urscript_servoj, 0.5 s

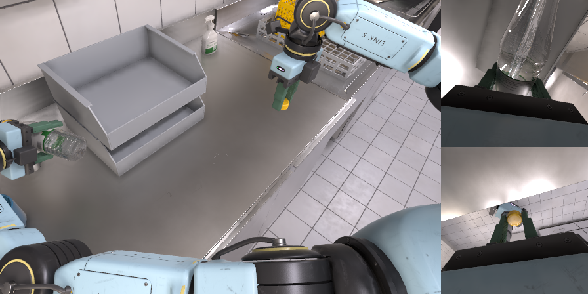R joints 101 -13 -80 58 -84 102 -150, 439 128 302, 0 0 -100, 67 -74 0, 30. L joints 18 65 10 43 -63 81 12, 439 656 166, 75 -51 -42, 41 -14 90, 61. Torso joints 373. Camera -41 342 698, 65 -12 -75, -7 -99 10
servoj([1.7642, -0.2215, -1.3969, 1.0068, -1.4742, 1.7809, -2.6233]) # right
rq_move(185) # right
servoj([0.3169, 1.1345, 0.1735, 0.7558, -1.0944, 1.4073, 0.2113]) # left
rq_move(114) # left
set_torso([0.373])

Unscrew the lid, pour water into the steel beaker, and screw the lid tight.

servoj([1.7639, -0.2206, -1.3968, 1.0079, -1.4741, 1.7808, -2.6231]) # right
rq_move(205) # right
servoj([0.3405, 1.1382, 0.1596, 0.7399, -1.0936, 1.4241, 0.2271]) # left
rq_move(124) # left
